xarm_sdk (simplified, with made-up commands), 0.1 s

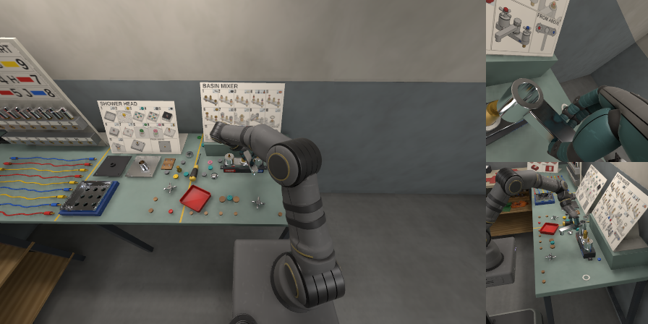R 510 133 972, 0 -4 -100, 33 -94 4, 22, tips 12 22 104, 20 57 105, 5 57 104. Base. Head 0 50. Camera 17 159 1527, 64 0 -77, 0 -100 0
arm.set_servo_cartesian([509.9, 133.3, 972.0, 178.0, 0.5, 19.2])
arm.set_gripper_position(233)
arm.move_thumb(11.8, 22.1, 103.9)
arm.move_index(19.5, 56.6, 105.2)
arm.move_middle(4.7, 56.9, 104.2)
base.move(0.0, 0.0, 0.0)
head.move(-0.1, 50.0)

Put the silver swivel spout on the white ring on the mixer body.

arm.set_servo_cartesian([517.5, 148.1, 970.3, 176.4, 0.4, 8.7])
arm.set_gripper_position(76)
arm.move_thumb(14.9, 50.2, 92.9)
arm.move_index(18.0, 41.9, 100.6)
arm.move_middle(4.4, 43.9, 98.9)
base.move(0.0, -0.1, 0.0)
